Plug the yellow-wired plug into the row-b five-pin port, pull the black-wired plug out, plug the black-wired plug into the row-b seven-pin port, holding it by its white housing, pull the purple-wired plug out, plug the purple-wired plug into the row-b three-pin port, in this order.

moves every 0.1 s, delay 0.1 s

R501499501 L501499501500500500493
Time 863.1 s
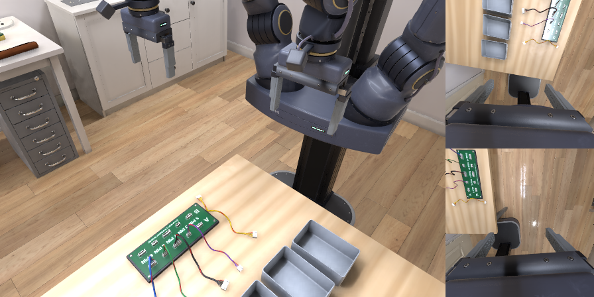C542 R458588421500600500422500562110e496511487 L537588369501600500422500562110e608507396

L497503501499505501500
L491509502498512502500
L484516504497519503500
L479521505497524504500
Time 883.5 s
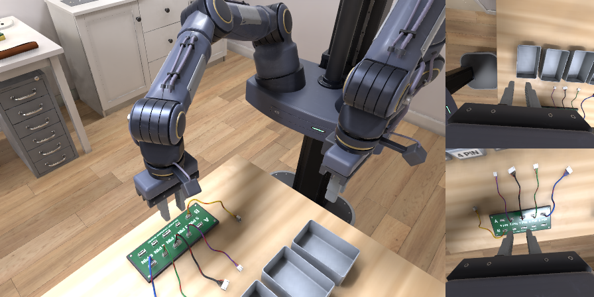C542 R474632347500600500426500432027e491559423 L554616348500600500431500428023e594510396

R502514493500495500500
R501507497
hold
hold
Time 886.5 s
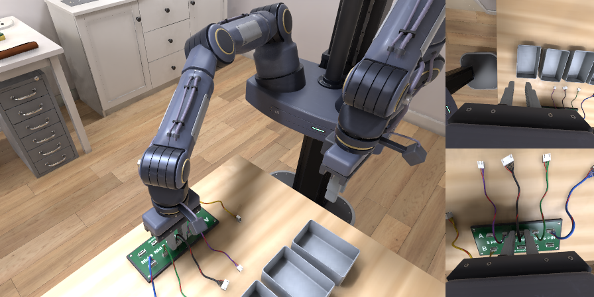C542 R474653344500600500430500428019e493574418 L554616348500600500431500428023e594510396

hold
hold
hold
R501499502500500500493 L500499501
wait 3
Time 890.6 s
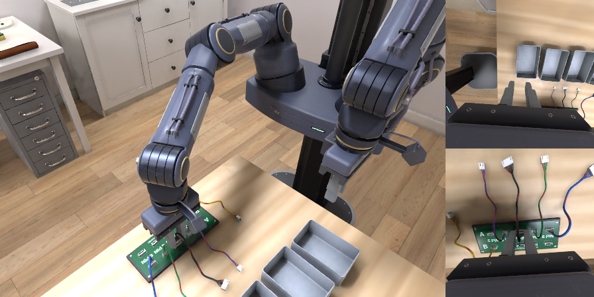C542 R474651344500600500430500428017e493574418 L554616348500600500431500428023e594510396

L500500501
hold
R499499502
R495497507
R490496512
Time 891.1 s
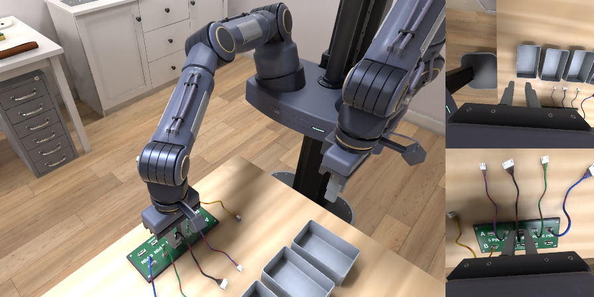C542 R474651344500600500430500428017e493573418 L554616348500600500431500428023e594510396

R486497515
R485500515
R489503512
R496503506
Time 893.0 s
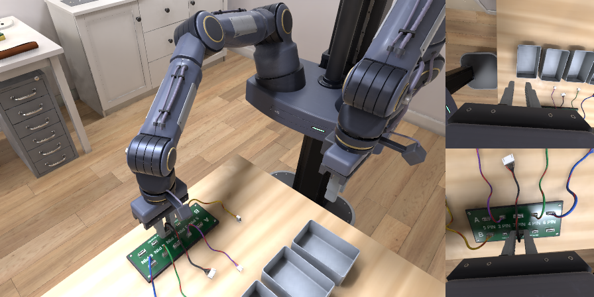C542 R467653351500600500430499428017e487569423 L554616348500600500431500428023e594510395

R502507503
hold
hold
R502509503
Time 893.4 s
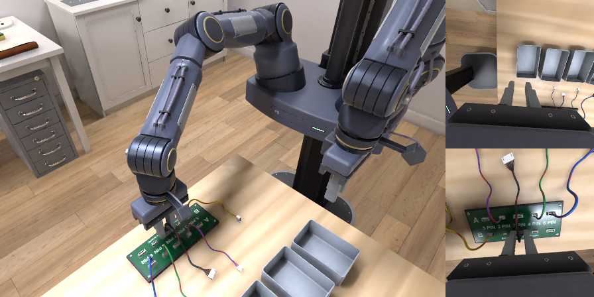C542 R467653351499600499430499428017e487569423 L554616348500600500431500428023e594510395

R501511503
R502512503
R502510504
hold
hold
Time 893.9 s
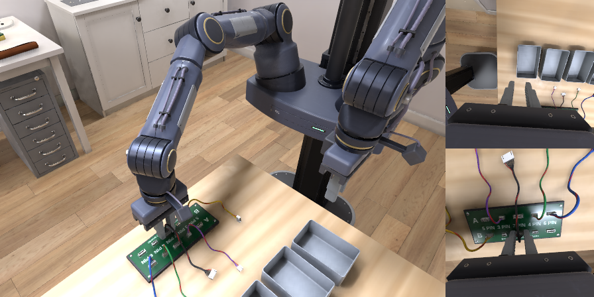C542 R467654351500600499430499428017e487570423 L554616348500600500431500428023e594510395

hold
R502504503
R501499501
R501498501
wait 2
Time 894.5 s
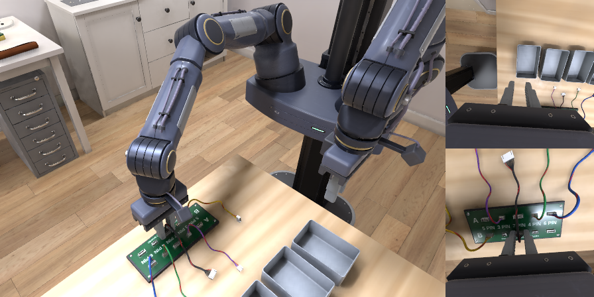C542 R467654351500600500430500428017e487570423 L554616348500600500431500428023e594510396

hold
R501499501500500500511
R501500501
hold
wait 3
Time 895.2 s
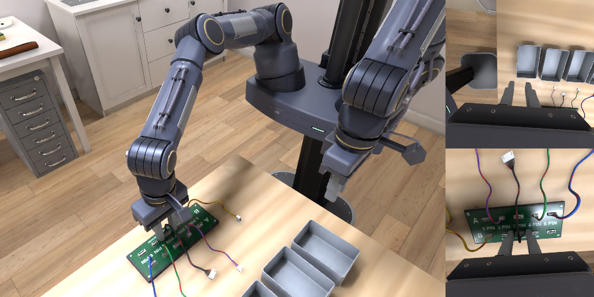C542 R467654351500600500430500428028e487570423 L554616348500600500431500428023e594510396

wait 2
R500487502499500500495e496496503
R501474501
R508464501500500500500
R518465500
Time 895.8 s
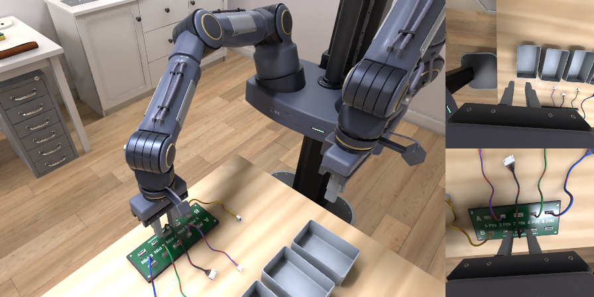C542 R467649351500600499430499428027e486567424 L554616348500600500431500428023e594510396

R528483500
R533507500
R523524500
R510529501
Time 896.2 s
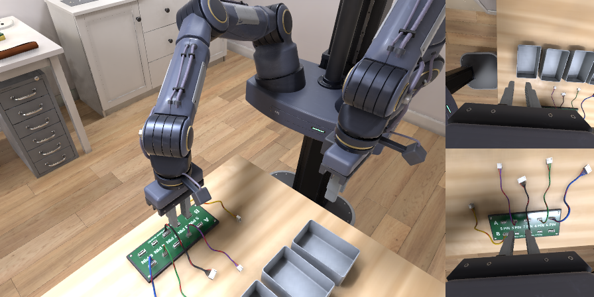C542 R478642350500600500430500428023e489560425 L554616348500600500431500428023e594510396

R502525502
R500518501
R500509500
R500503501
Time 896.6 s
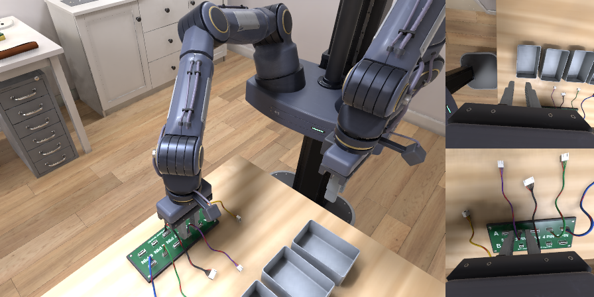C542 R480653350500600500430500428023e489565423 L554616348500600500431500428023e594510396

hold
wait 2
R501500501500500500492
hold
hold
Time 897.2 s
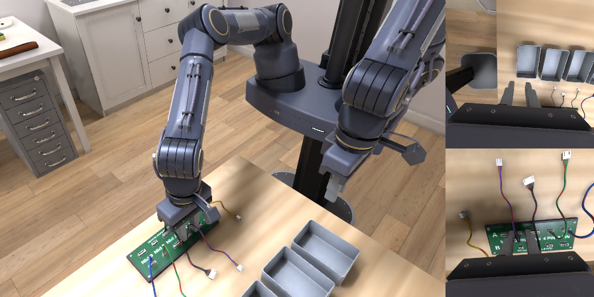C542 R480654350500600500430500428023e489565422 L554616348500600500431500428023e594510396

hold
R500499501500500500494
hold
R500499501500500500497
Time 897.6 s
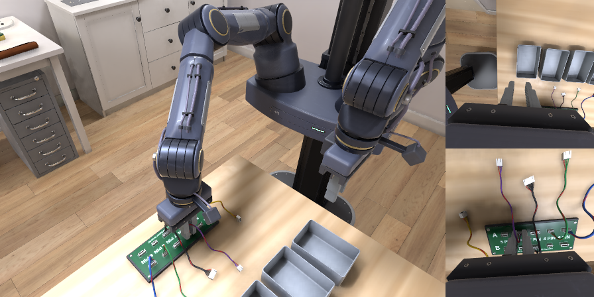C542 R480654350500600500430500428008e489565422 L554616348500600500431500428023e594510396

hold
R500499501499500500497
hold
hold
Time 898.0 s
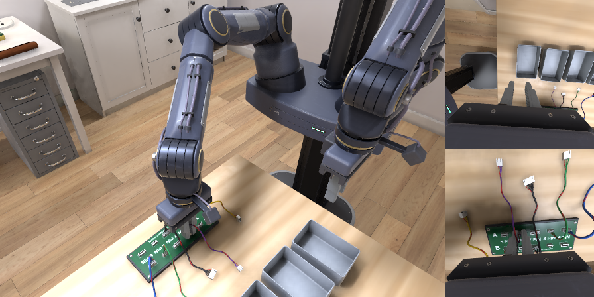C542 R480654350500600500430500428007e489565422 L554616348500600500431500428023e594510396

hold
R501497501
R501495501
R501492501
R501490501
R501493501
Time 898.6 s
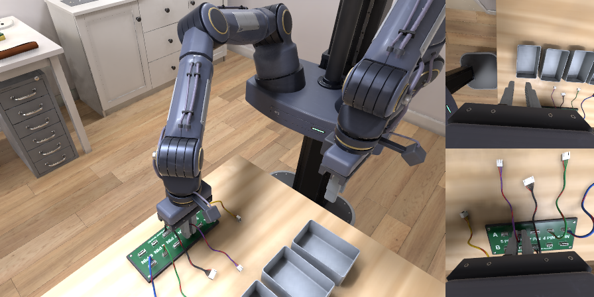C542 R480653350500600500430500428007e489564423 L554616348500600500431500428023e594510396

hold
R500500501
hold
R499499502
R495497506
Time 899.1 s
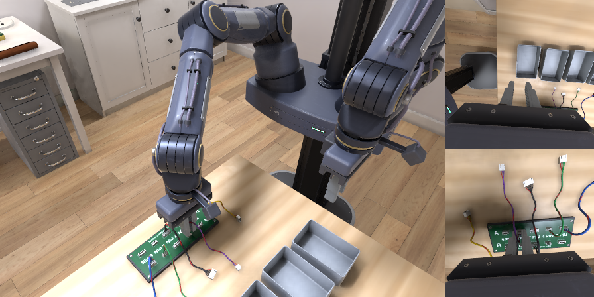C542 R480651350500600499430500428007e489563423 L554616348500600500431500428023e594510396

R490496511
R486498515
R485500516
R490502511
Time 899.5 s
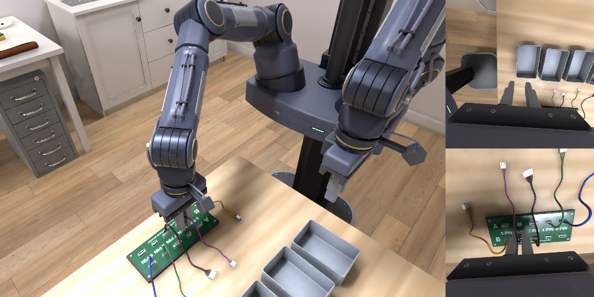C542 R476650354500600499430500428007e486561426 L554616348500600500431500428023e594510396

R495503506
hold
hold
hold
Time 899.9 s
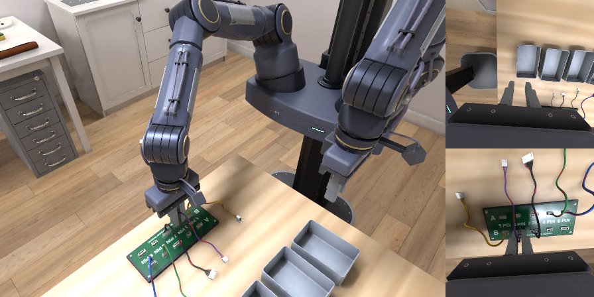C542 R473651357500600499430500428007e484560428 L554616348500600500431500428023e594510396

hold
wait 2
R500500500
hold
hold
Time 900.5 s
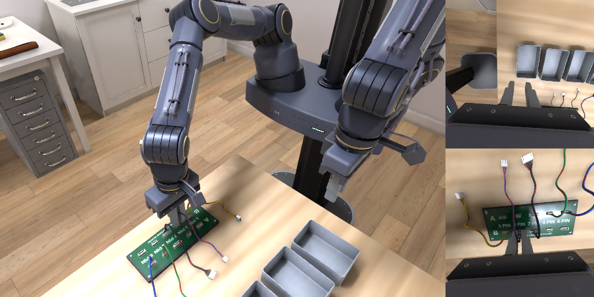C542 R473652356500600499430500428007e484561428 L554616348500600500431500428023e594510396

hold
R501500501
R501501502
R501503502
R501504501
R501504502
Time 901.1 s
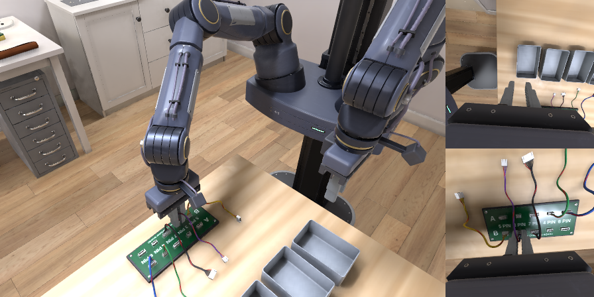C542 R473652357500600499430500428007e484561428 L554616348500600500431500428023e594510396

R502504503
R501505502
R500506501
R501506502
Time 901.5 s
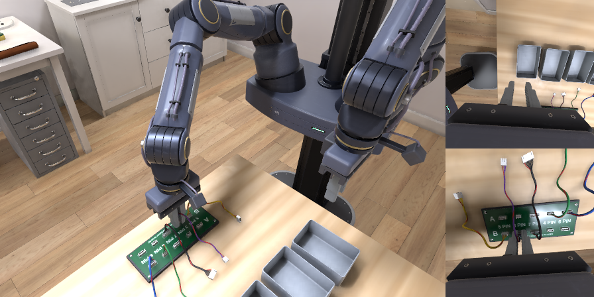C542 R473653357500600499430499428007e484561428 L554616348500600500431500428023e594510396

R502506503
hold
hold
hold
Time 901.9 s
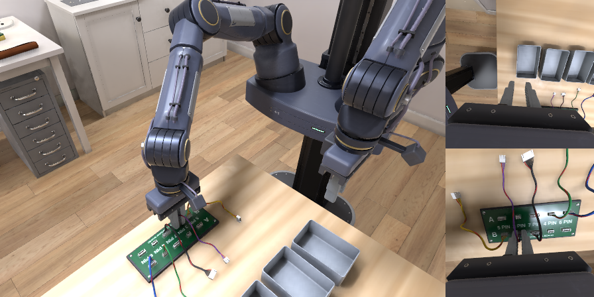C542 R473654357500600499430499428007e484561428 L554616348500600500431500428023e594510396

hold
R502504502
R501505502
R502506502
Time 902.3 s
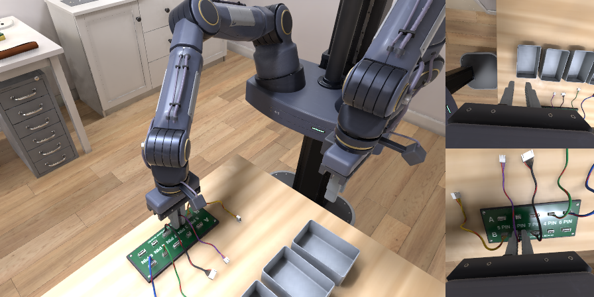C542 R473654357500600499430499428007e484562428 L554616348500600500431500428023e594510396

R502507503
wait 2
R502503502
R501499501
R501498500
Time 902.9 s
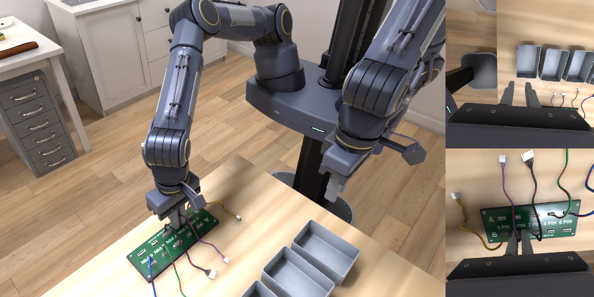C542 R473654357500600499430499428007e484562428 L554616348500600500431500428023e594510396

hold
R501498500500500500500
hold
hold
R501499501500500500511
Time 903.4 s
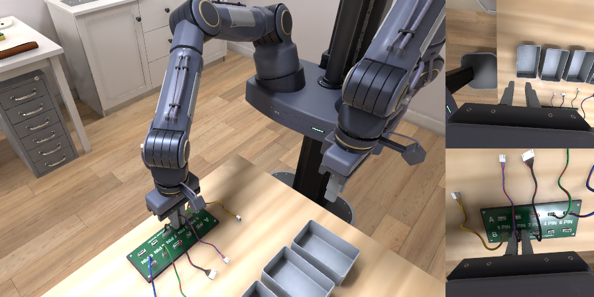C542 R473654357500600500430500428007e484562427 L554616348500600500431500428023e594510396

R501500501
hold
hold
R500500501
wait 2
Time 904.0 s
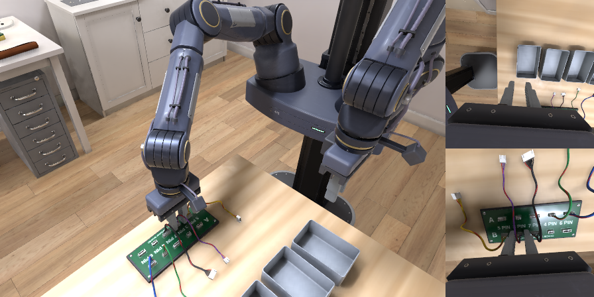C542 R473654356500600500430500428018e485562427 L554616348500600500431500428023e594510396

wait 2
R500488501
R501476501
R501464502
R502458504e499480510
